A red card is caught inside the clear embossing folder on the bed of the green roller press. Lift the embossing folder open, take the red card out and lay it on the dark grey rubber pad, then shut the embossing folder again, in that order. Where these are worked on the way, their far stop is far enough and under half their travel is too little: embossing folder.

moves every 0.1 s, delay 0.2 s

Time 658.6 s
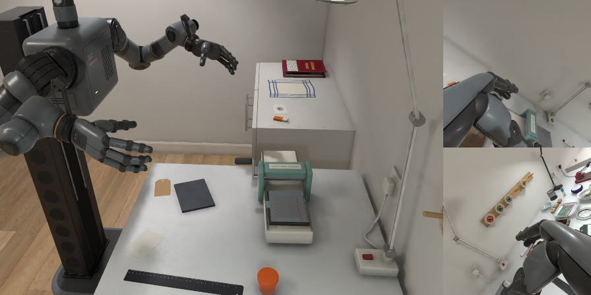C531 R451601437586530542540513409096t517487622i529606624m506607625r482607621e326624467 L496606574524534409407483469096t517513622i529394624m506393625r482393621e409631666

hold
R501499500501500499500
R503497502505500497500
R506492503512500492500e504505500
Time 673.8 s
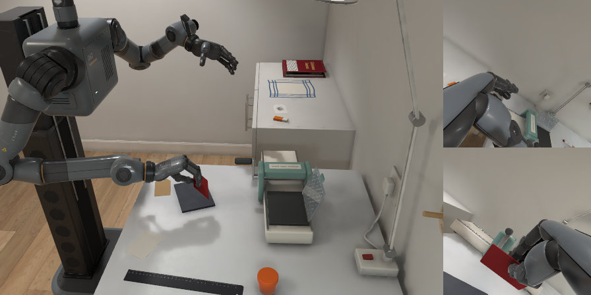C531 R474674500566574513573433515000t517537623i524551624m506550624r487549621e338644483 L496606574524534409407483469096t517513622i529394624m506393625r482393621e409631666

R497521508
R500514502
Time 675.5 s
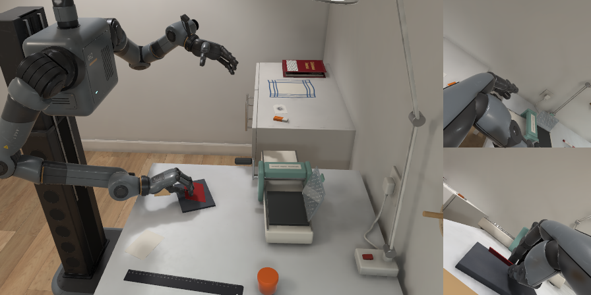C531 R468692508567572517570431517000t516536623i524551624m506551624r487549621e337645489 L496606574524534409407483469096t517513622i529394624m506393625r482393621e409631666

Rt501507498i500496499m500498499r500499500
R502499500500500502500t500502500i500499500m500499500r500500499
R504496501499500504500t500499500i500501500m500501500
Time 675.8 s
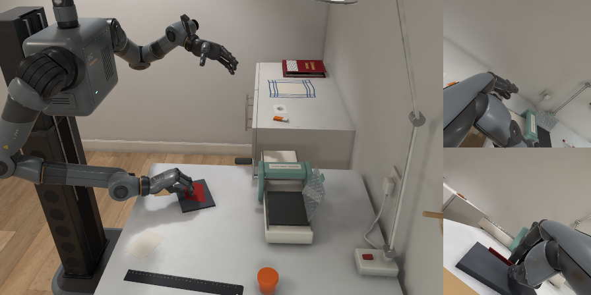C531 R468692508567572517570431517000t517535623i524551624m506551624r487549622e337645489 L496606574524534409407483469096t517513622i529394624m506393625r482393621e409631666

R504495501499500506500t500499500i500502500r500501499
R502495500499500507500t500499500i500502500m500503500r500502500
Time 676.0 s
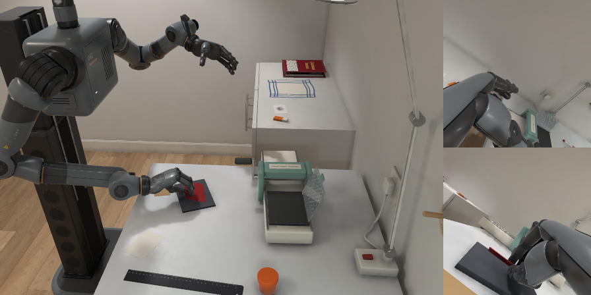C531 R468692508566574517572432517000t517534624i524551624m506551624r487549621e337645489 L496606574524534409407483469096t517513622i529394624m506393625r482393621e409631666

R498496500498500507500t500498500i500503500m500503500r500503500
R494497499498500506500t500495500i501508500m500508500r499508500
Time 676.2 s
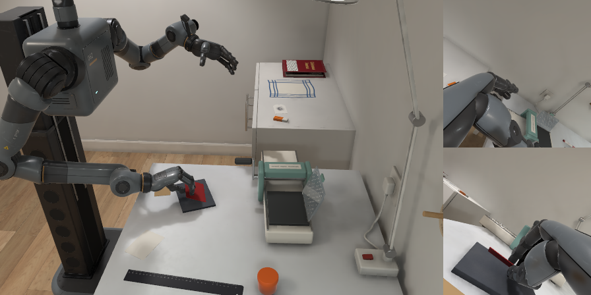C531 R469691508562577516575436518002t517533624i524552624m506552624r487549621e337645488 L496606574524534409407483469096t517513622i529394624m506393625r482393621e409631666

R490496498499500504500t500489500i501514500m500515500r499515500
R488493497499500503500t500489500i501516501m500516501r498519500
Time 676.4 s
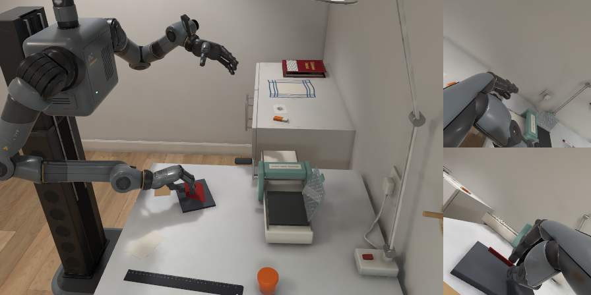C531 R467690508557581514579441519006t517532624i524555624m506555624r487552621e337644486 L496606574524534409407483469096t517513622i529394624m506393625r482393621e409631666

R489488497t500493500r499514500
R491482497t500498500
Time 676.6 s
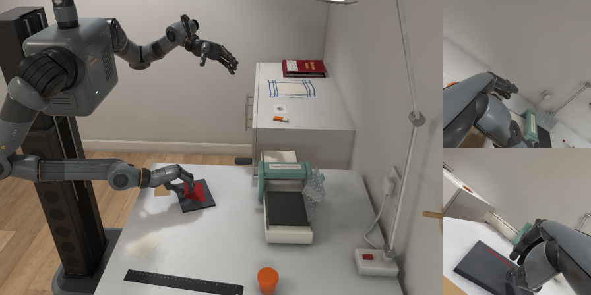C531 R465689508556582514580443519019t517527624i525562624m506563624r486560621e336643485 L496606574524534409407483469096t517513622i529394624m506393625r482393621e409631666

R493478498m500502500
R497478499
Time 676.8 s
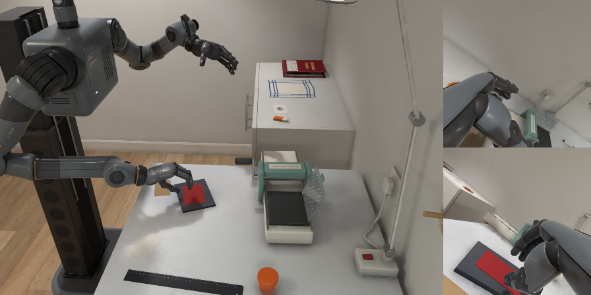C531 R463686507555583514580443519031t516522624i526570625m506570625r485570621e333641484 L496606574524534409407483469096t517513622i529394624m506393625r482393621e409631666

R499486500
hold
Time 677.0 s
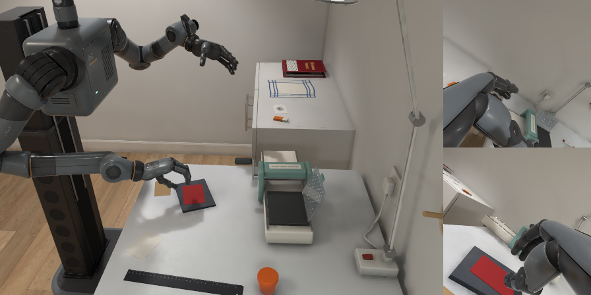C531 R462680507555582514580443519032t516522624i526570625m506571625r485571621e331638482 L496606574524534409407483469096t517513622i529394624m506393625r482393621e409631666

hold
hold
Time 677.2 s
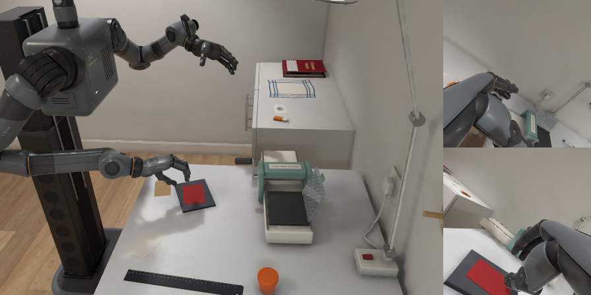C531 R462679507555583514580444519032t516522624i526570625m506571625r485571621e331638482 L496606574524534409407483469096t517513622i529394624m506393625r482393621e409631666

R513495495500501500500
R527489490500502500500
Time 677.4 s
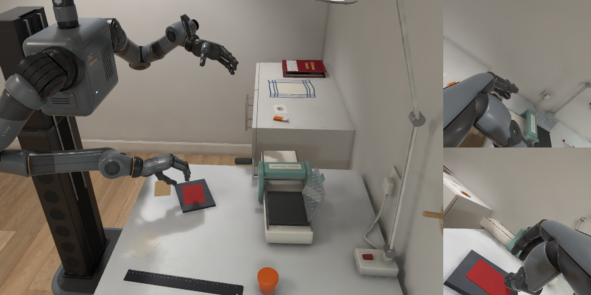C531 R462679507555583514580444519032t516522624i526570625m506571625r485571621e331638482 L496606574524534409407483469096t517513622i529394624m506393625r482393621e409631666

R538486486500503501500
R544483483500504502500
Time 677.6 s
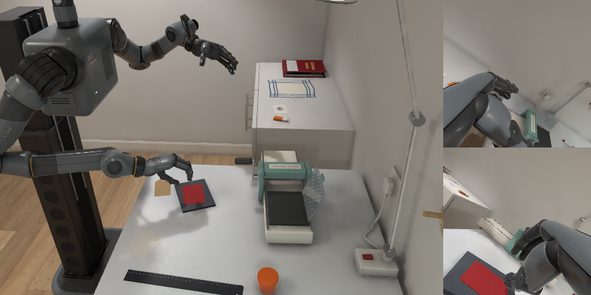C531 R466677505555582513580443519032t516522624i526570625m506571625r485571621e332639481 L496606574524534409407483469096t517513622i529394624m506393625r482393621e409631666

R547481482500504501500
R547481482500504501500
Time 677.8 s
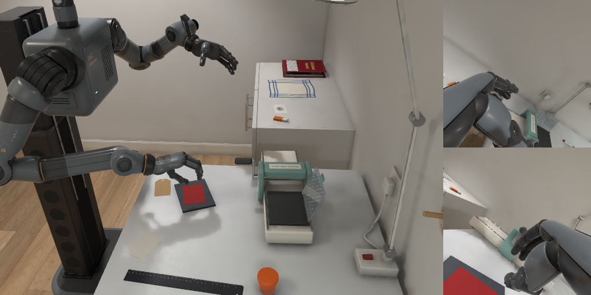C531 R475674502555583512581444516032t516522624i526570625m506571625r485571621e340644478 L496606574524534409407483469096t517513622i529394624m506393625r482393621e409631666

R547481482500504501500
R547482482499504501500
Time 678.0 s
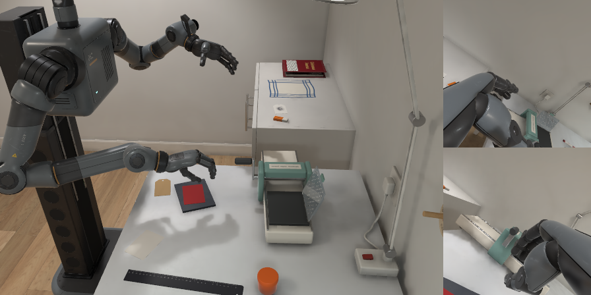C531 R488669497554584510583445513032t516522624i526570625m506571625r485571621e355650473 L496606574524534409407483469096t517513622i529394624m506393625r482393621e409631666

R547483482499504501500
R548484482500505501500
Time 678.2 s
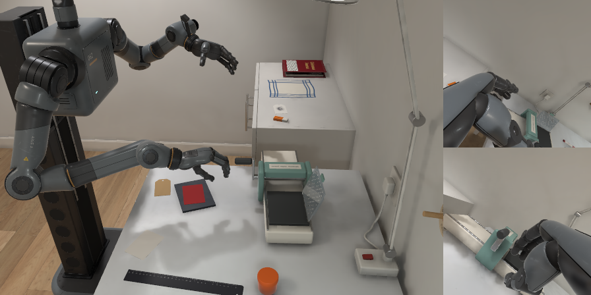C531 R498665493553584508584446511032t516522624i526570625m506571625r485571621e367652469 L496606574524534409407483469096t517513622i529394624m506393625r482393621e409631666

R548485482500505501500
R548486482499504501500
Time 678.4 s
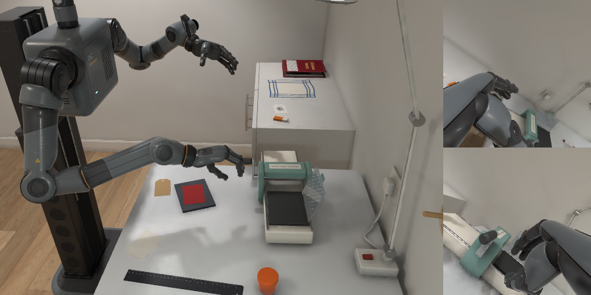C531 R509662489553585506584447508032t516522624i526570625m506571625r485571621e378653468 L496606574524534409407483469096t517513622i529394624m506393625r482393621e409631666

R549486482499504501500
R549487482499504501500
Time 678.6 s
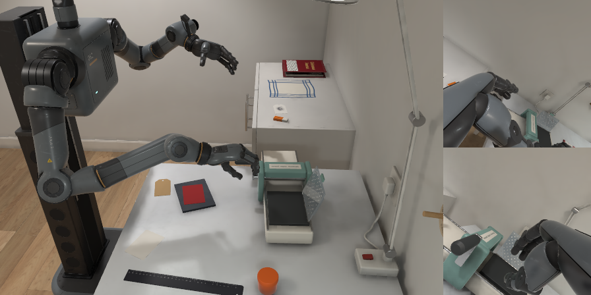C531 R520658485552585505585448506032t516522624i526570625m506571625r485571621e389652466 L496606574524534409407483469096t517513622i529394624m506393625r482393621e409631666

R550489483500504501500
R551490485500503501500
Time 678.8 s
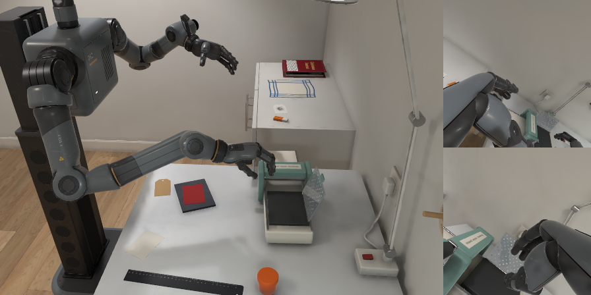C531 R531655480551586503586449503032t516522624i526570625m506571625r485571621e400649466 L496606574524534409407483469096t517513622i529394624m506393625r482393621e409631666

R552493489499502502500
R551497492499502502500
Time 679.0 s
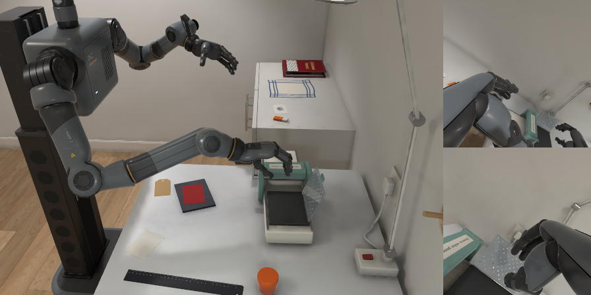C531 R540654478550587502587450501032t516522624i526570625m506571625r485571621e406648466 L496606574524534409407483469096t517513622i529394624m506393625r482393621e409631666

R546504496500501502500
R539513499500500503500
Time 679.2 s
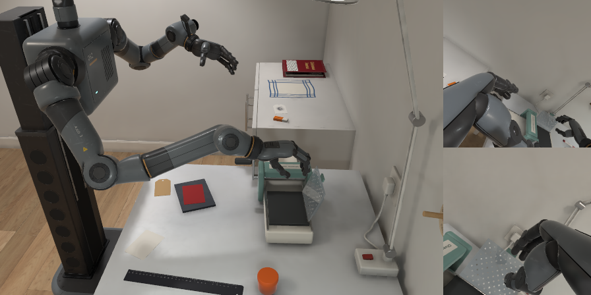C531 R551652475548588501588452500032t516522624i526570625m506571625r485571621e417643467 L496606573524534409407483469096t517513622i529394624m506393625r482393621e409631666

R526523499499500502500
R512529500499500501500
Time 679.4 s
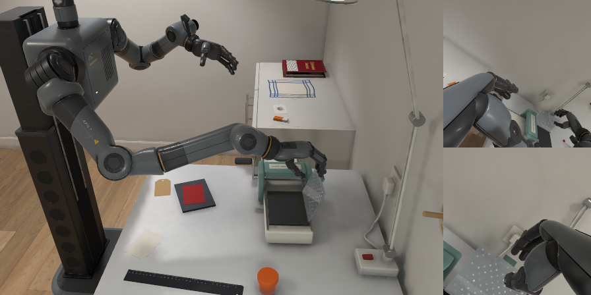C531 R561654475546589501589454500032t516523624i526570625m506571625r485571621e427637470 L496606574524534409407483469096t517513622i529394624m506393625r482393621e409631666

R495522500
R481510501
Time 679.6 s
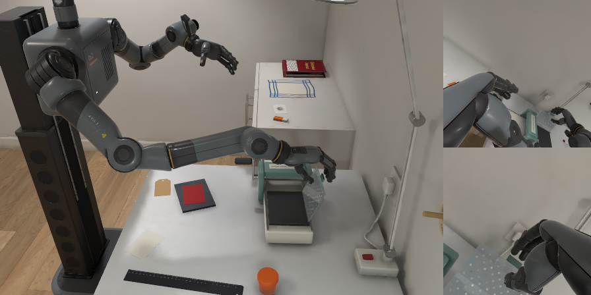C531 R566659474545589501589455500032t517523624i526570625m506571625r485571621e433633473 L496606574524534409407483469096t517513622i529394624m506393625r482393621e409631666

R473503500500501498500
R470500501
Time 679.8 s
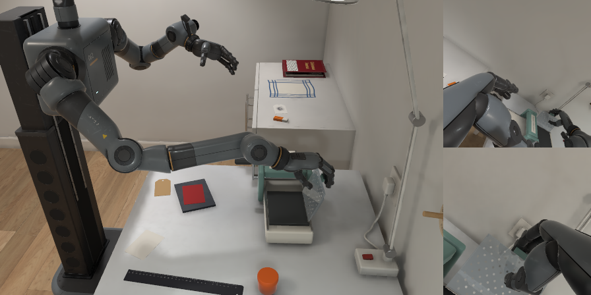C531 R562663475545589501589455500032t517523624i526572625m506571625r485571621e430636473 L496606574524534409407483469096t517513622i529394624m506393625r482393621e409631666

R471500501500500498500e471515490
R474501501500499497500i500499499
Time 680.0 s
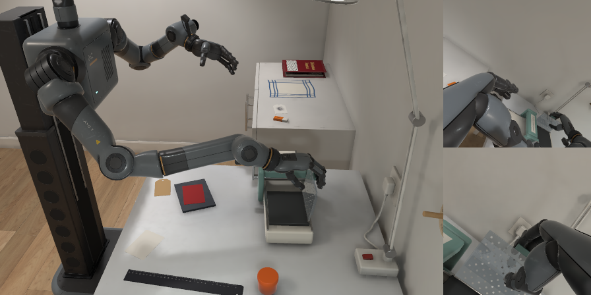C531 R556663475546589500589454499032t517523624i526572625m506571625r485571621e424641472 L496606574524534409406483469096t517513622i529394624m506393625r482393621e409631666

R472505501
R469509501500500498500
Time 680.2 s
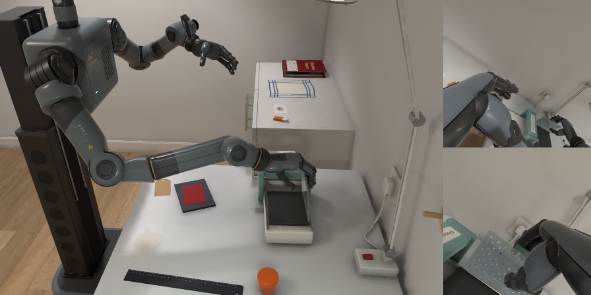C531 R551663475548588500588452500032t517523624i526571625m506571625r485571621e420642470 L496606574524534409406483469096t517513622i529394624m506393625r482393621e409631666

R469514501500500497500
R471518502500500497500i500499500
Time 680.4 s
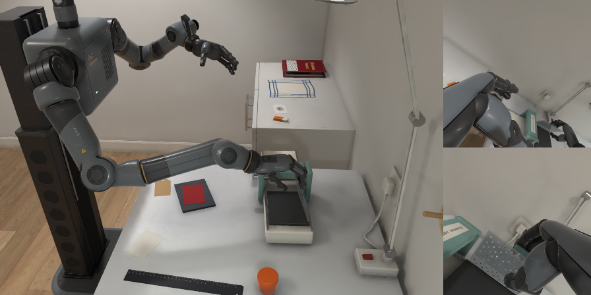C531 R543665475549587500587451500032t516522624i526571624m506571625r485571621e410647469 L496606573524534409406483469096t517513622i529394624m506393625r482393621e409631666

R476520501500500497500
R480522500500500498500
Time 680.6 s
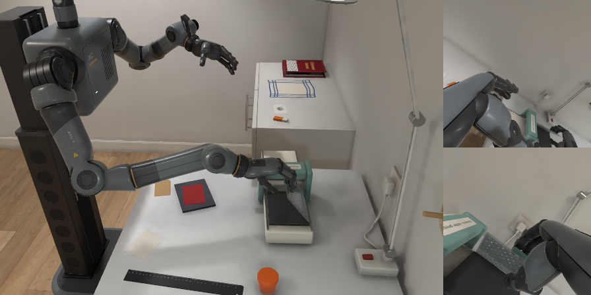C531 R538667475551586500586449500032t516522624i526571624m506571625r485571621e407649469 L496606574524534409406483469096t517513622i529394624m506393625r482393621e409631666

R484523501500500498500
R488522501500500498500
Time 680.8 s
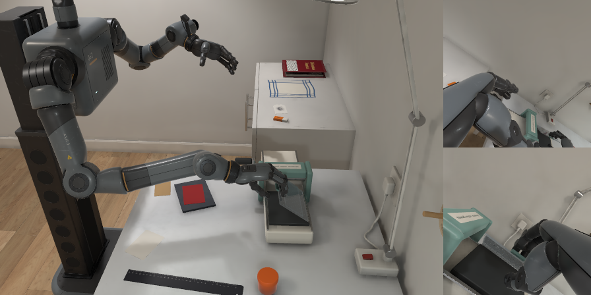C531 R532673476553585500585447500032t516522624i526571624m506571625r485571621e398653472 L496606574524534409407483469096t517513622i529394624m506393625r482393621e409631666

R492519500
R495515500500500499500
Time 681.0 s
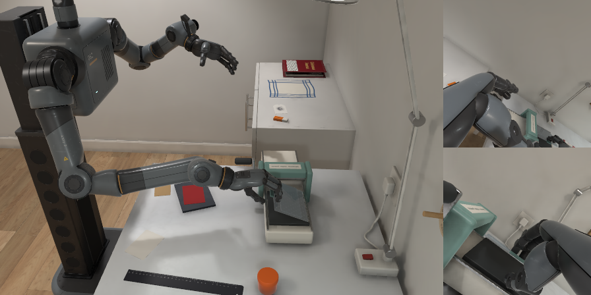C531 R529678476555584500584445500032t516522624i526571624m506571625r485571621e394654474 L496606574524534409407483469096t517513622i529394624m506393625r482393621e409631666

R496512500500500499500
R497510500500500499500
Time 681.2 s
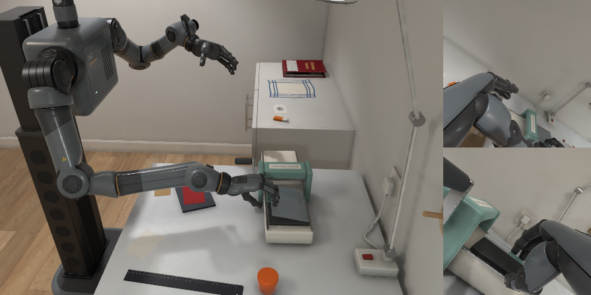C531 R528681476555583500583445500032t516522624i526571624m506571625r485571621e393655476 L496606574524534409407483469096t517513622i529394624m506393625r482393621e409631666

R499507500
R499505500
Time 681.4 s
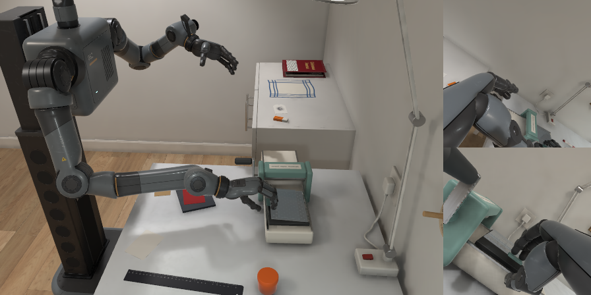C531 R528683476556583500583444500032t516522624i526571624m506571625r485571621e393655476 L496606574524534409407483469096t517513622i529394624m506393625r482393621e409631666

R499504500
R500503500
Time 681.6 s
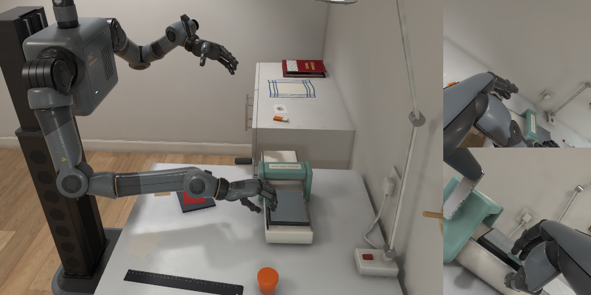C531 R528684476556583500583444500032t516522624i526571624m506571625r485571621e392656477 L496606574524534409407483469096t517513622i529394624m506393625r482393621e409631666

R500504500
R500505500
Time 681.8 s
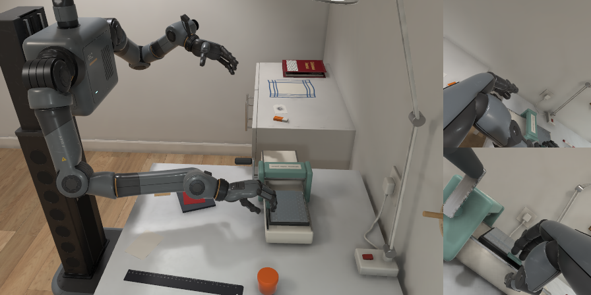C531 R527685476556583500583444500032t516522624i526571624m506572625r485571621e392656477 L496606574524534409407483469096t517513622i529394624m506393625r482393621e409631666

R500505500501500500500
Ri500500501
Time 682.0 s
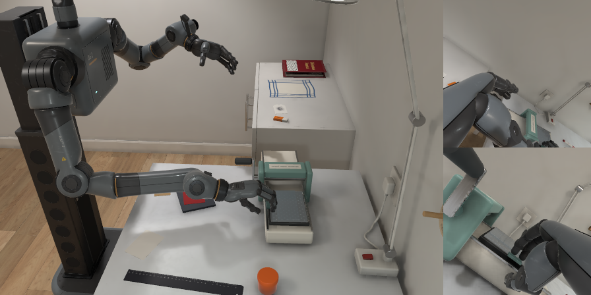C531 R527685476557582500582443500032t516522624i526571624m506572625r485571621e392656478 L496606574524534409406483469096t517513622i529394624m506393625r482393621e409631666

R500504500
R500504500500500501500m500498500
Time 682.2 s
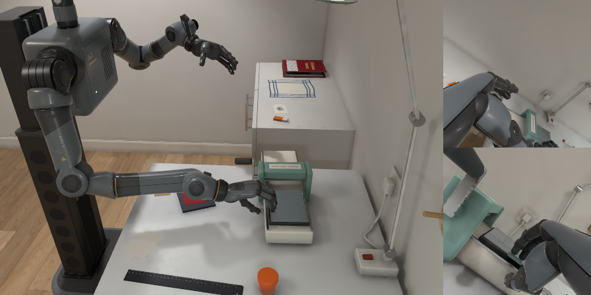C531 R527685476557582500582443500033t516522624i526572625m506572624r485571621e392656478 L496606574524534409407483469096t517513622i529394624m506393625r482393621e409631666

hold
R500502500t500498500i500502499m500501500r500503500
R498493500t500492500i501508499m500507500r499508500
R494481500t500487500i501515499m500513500r499513500
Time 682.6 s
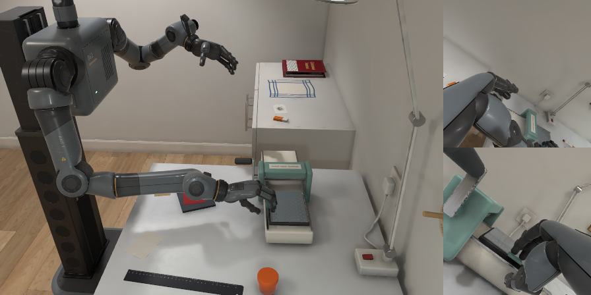C531 R527685476558582500582442500033t516522624i526572625m506572624r485571621e392656478 L496606574524534409407483469096t517513622i529394624m506393625r482393621e409631666

R488467499t500487500m500514500r499512500
R482458497m500508500r499508500
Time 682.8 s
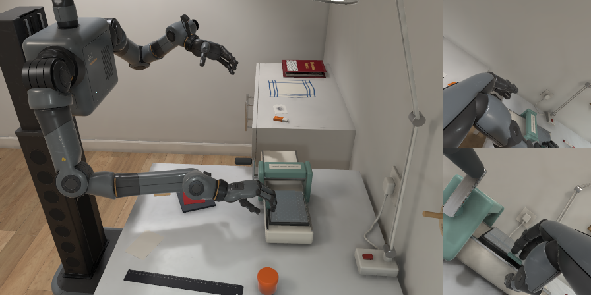C531 R527684476557582500582443500037t516520624i526574625m506574625r485574621e391656478 L496606574524534409407483469096t517513622i529394624m506393625r482393621e409631666

R478455495i500502500
R478458495
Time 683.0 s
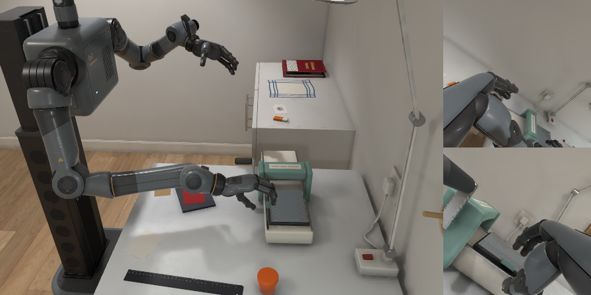C531 R525677476557582500582443500055t516512624i527584624m506583625r484583621e389655475 L496606574524534409407483469096t517513622i529394624m506393625r482393621e409631666

R481466496
R487475497
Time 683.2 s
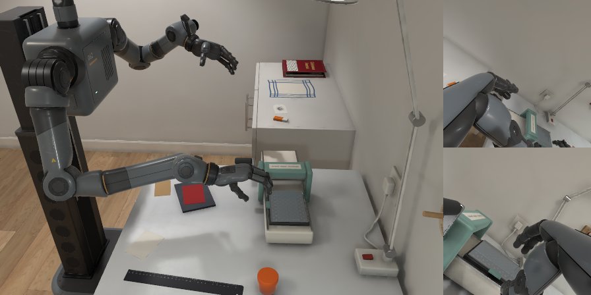C531 R518665474557582500582443500062t516508624i527586624m506586625r484586621e383653468 L496606574524534409406483469096t517513622i529394624m506393625r482393621e409631666

R494487499
R498497500
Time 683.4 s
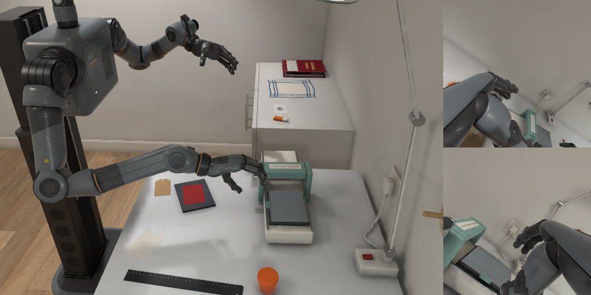C531 R515658474557582500582443500062t516508624i527586624m506586625r484586621e381651465 L496606573524534409406483469096t517513622i529394624m506393625r482393621e409631666

hold
hold
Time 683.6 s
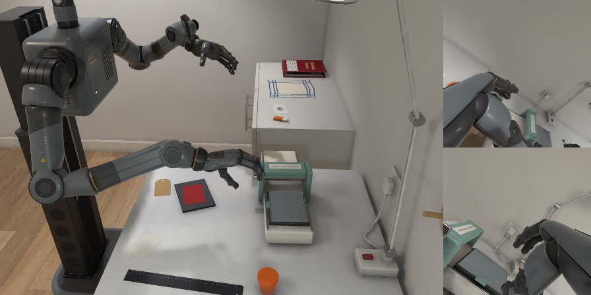C531 R514656473557582500582443500062t516508624i527586624m506586625r484586621e380651465 L496606574524534409407483469096t517513622i529394624m506393625r482393621e409631666

hold
hold
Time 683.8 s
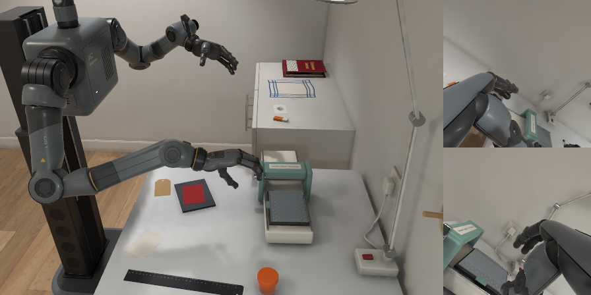C531 R514656473557582500582443500062t516508624i527586624m506586625r484586621e380651465 L496606574524534409407483469096t517513622i529394624m506393625r482393621e409631666

hold
hold
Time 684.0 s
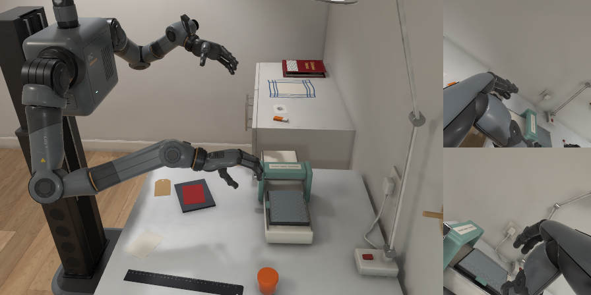C531 R514656473557582500582443500062t516508624i527586624m506586625r484586621e380651465 L496606574524534409407483469096t517513622i529394624m506393625r482393621e409631666

hold
hold
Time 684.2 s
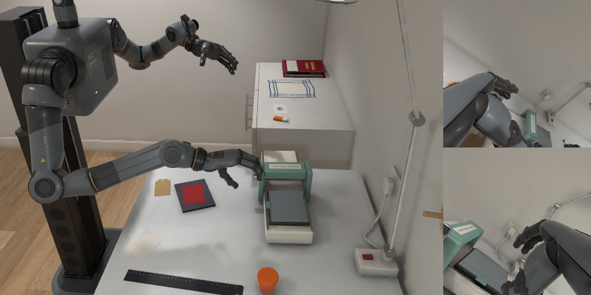C531 R514656473557582500582443500062t516508624i527586624m506586625r484586621e380651465 L496606574524534409407483469096t517513622i529394624m506393625r482393621e409631666

hold
hold
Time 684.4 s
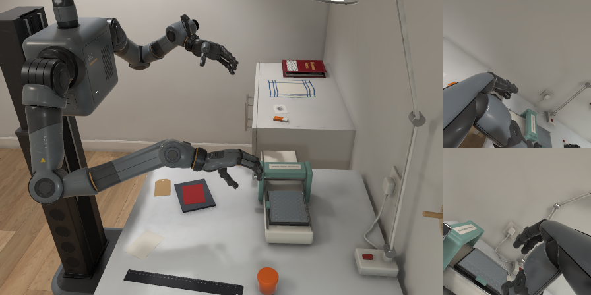C531 R514656473557582500582443500062t516508624i527586624m506586625r484586621e380651465 L496606574524534409407483469096t517513622i529394624m506393625r482393621e409631666

done
